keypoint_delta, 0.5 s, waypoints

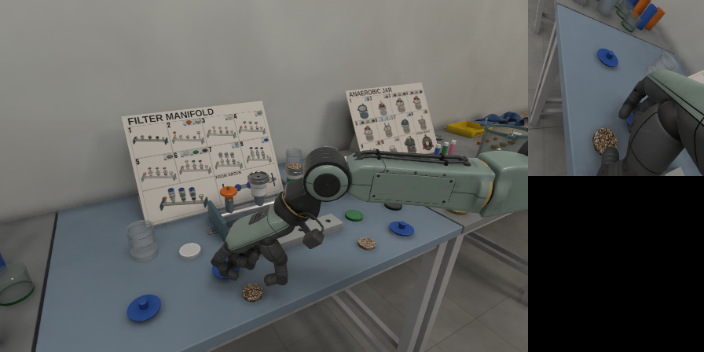R -25 439 443, 1 100 0, -98 1 19, 30, tips 21 22 130, 22 91 131, 8 53 89, -13 48 79. Camera 473, 0 43 90, 100 0 0

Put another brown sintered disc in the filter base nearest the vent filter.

R502531500493501502501500500t500501500i500499500m500500500r500500500
